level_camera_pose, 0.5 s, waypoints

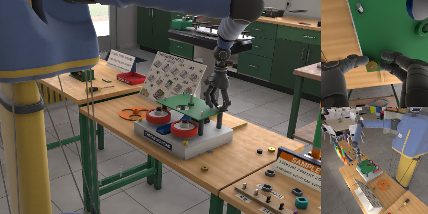R 281 629 1613, 0 100 0, -46 0 89, 28, tips 0 -26 158, 15 25 160, -15 25 160. Base. Camera 1548, 1 36 93, 100 -3 0
R570657653500600500454500589028t500500500i500500500m500500500 B500500500

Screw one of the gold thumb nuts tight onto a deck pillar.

R574657653499600500401499515029i500499500
